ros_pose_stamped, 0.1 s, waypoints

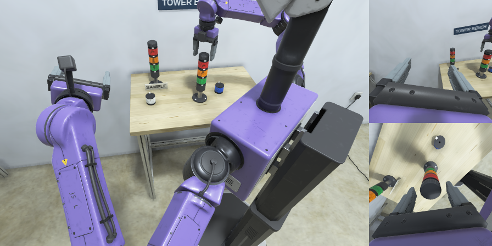R 458 -216 1107, 0 0 -100, -98 -21 0, 76. L 424 329 1259, 83 -55 -7, -54 -77 -34, 94. Base. Camera -63 479 1541, 46 -52 -72, -72 -69 3
right_pose: {position: {x: 0.4581, y: -0.2164, z: 1.1068}, orientation: {x: 0.778, y: -0.628, z: 0.001, w: 0.000}}
right_gripper: {position: 0.0757}
left_pose: {position: {x: 0.4240, y: 0.3288, z: 1.2589}, orientation: {x: 0.653, y: -0.330, z: 0.677, w: 0.083}}
left_gripper: {position: 0.0940}
base: {forward: 0.0000, left: 0.0000, turn_left: 0.000}

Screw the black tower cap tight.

right_pose: {position: {x: 0.4557, y: -0.2172, z: 1.1311}, orientation: {x: 0.779, y: -0.627, z: 0.001, w: 0.000}}
left_pose: {position: {x: 0.4237, y: 0.3291, z: 1.2589}, orientation: {x: 0.653, y: -0.330, z: 0.677, w: 0.083}}
base: {forward: 0.0004, left: 0.0000, turn_left: 0.000}
